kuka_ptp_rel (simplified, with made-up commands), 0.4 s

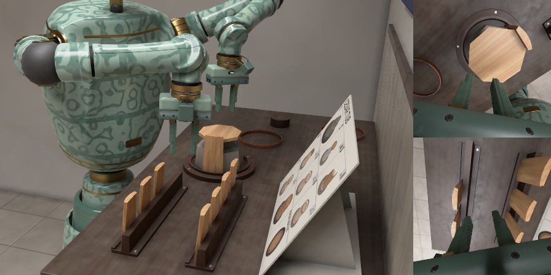R joints 110 27 -93 87 -120 116 59, 539 -134 171, -2 -4 -100, 62 78 -5, 34. L joints 136 42 -118 128 135 -83 77, 386 157 168, -2 -4 -100, -39 -92 5, 30. Torso joints 262. Base. Camera 1299 -793 586, -67 65 -36, 69 72 2

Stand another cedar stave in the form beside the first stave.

R: PTP_REL {A1 0.05, A2 -0.02, A3 0.02, A4 0.14, A5 -0.02, A6 0.05, A7 0.13}
L: PTP_REL {A1 0.07, A2 0.15, A3 -0.01, A4 0.17, A5 -0.03, A6 0.00, A7 0.03}
SET_base({forward -0.6, left -0.1, turn_left 4.33})
